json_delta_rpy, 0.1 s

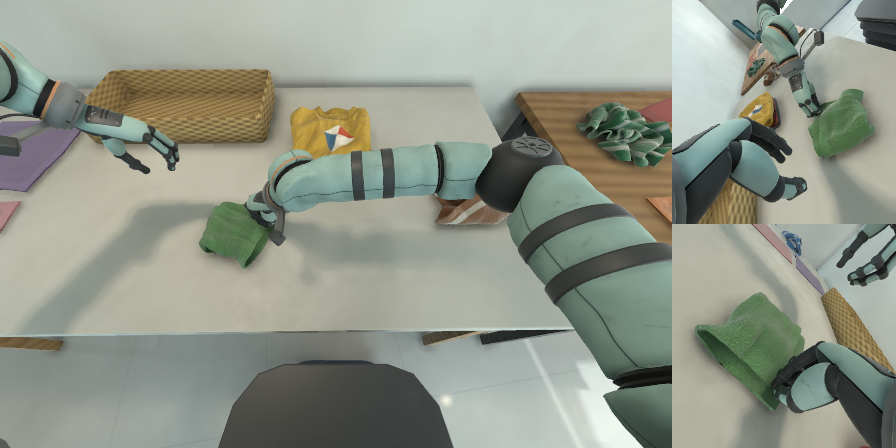R 474 147 13, 0 0 -100, 46 89 0, 0, tips 12 40 101, 18 44 103, 3 45 103. L 516 325 143, 1 0 -100, -27 96 0, 31, tips 13 -18 105, 18 -61 105, 3 -61 106. Base. Head 0 45. Camera 200 2 467, 51 0 -86, 0 -100 0

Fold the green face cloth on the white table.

{"right": {"thumb": {"thumb_x": 0.3, "thumb_y": 1.8, "thumb_z": -2.4}, "index": {"index_x": -0.6, "index_y": -1.2, "index_z": -1.1}, "middle": {"middle_x": -0.1, "middle_y": -1.6, "middle_z": -1.2}}}
